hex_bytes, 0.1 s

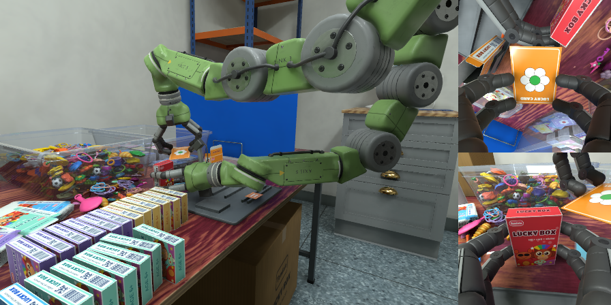R -169 219 719, -88 19 44, 44 0 90, 58, tips 18 -37 146, 18 38 147, -18 38 147, -18 -37 146. L -142 162 810, 12 96 25, -99 13 -3, 49, tips 18 32 132, 18 -32 132, -18 -32 132, -18 32 132. Base. Camera 269, 0 20 98, 100 -1 0

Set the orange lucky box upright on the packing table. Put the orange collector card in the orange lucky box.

800800800800800800A818008008008008008008008008008008008008098077FC800800800BB9800800800800800800800800800800800800800800800
